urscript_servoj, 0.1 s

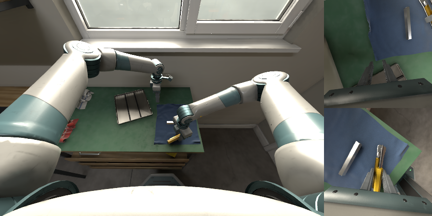R joints 80 29 -118 124 -117 69 -12, 416 -110 16, 0 0 -100, -91 -41 0, 29. L joints 93 9 -118 72 102 -64 -33, 684 31 92, 0 0 -100, -100 4 0, 34. Torso joints 774. Base. Head 0 52. Camera 132 -1 692, 61 0 -79, 0 -100 0
servoj([1.4018, 0.4979, -2.0515, 2.1688, -2.0347, 1.2113, -0.2047]) # right
rq_move(197) # right
servoj([1.6147, 0.1641, -2.0620, 1.2636, 1.7738, -1.1224, -0.5695]) # left
rq_move(186) # left
set_torso([0.774])
set_base([0.000, 0.000, 0.0000])
set_head([0.0009, 0.9079])

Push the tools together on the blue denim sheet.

servoj([1.4007, 0.4983, -2.0519, 2.1683, -2.0351, 1.2102, -0.2054]) # right
rq_move(217) # right
set_head([0.0038, 0.9071])
